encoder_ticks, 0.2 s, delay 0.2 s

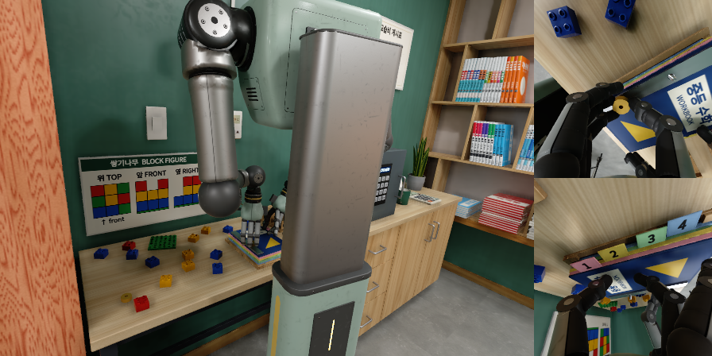R joints 25 45 -73 101 -42 -18 -61, 323 -76 58, -3 52 -85, -100 5 6, 31, tips 0 -25 145, 23 103 129, 0 24 147, -23 103 129. L joints -15 -1 -25 102 -67 -98 -115, 243 31 64, -7 4 -100, 89 -44 -8, 17, tips 0 16 145, 23 -9 144, 0 -18 147, -23 -11 145. Torso joints 915. Base. Camera -562 388 534, 86 -43 -26, -43 -90 7
2334,2558,1219,3195,1569,1840,1359,31,0,-25,145,23,103,129,0,24,147,-23,103,129,1876,2038,1769,3206,1282,935,736,17,0,16,145,23,-9,144,0,-18,147,-23,-11,145,915,0,0,2048

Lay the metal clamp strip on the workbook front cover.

2335,2554,1217,3187,1564,1843,1359,31,0,-25,145,23,103,129,0,23,147,-23,103,129,1919,2062,1700,3184,1219,925,259,2,0,10,143,23,-9,144,0,-6,143,-23,-7,143,915,0,0,2048
